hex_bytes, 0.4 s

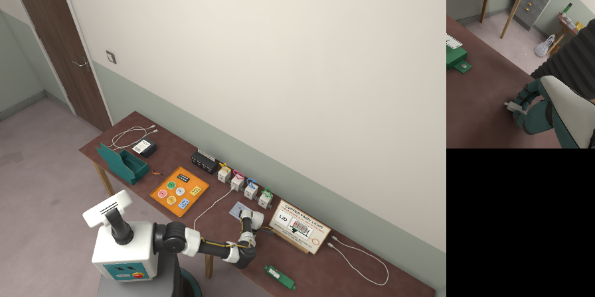R 212 1603 603, 6 100 -4, -55 0 -83, 6, tips 16 40 122, 23 62 124, 5 60 123, -10 40 60, -21 40 54. Base. Camera 1617, 3 76 65, 100 -4 0

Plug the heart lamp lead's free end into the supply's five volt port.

7F67F96A4800800800FFF8048167F68057F08078007EC7F880280F7DD7F68017E3800800800
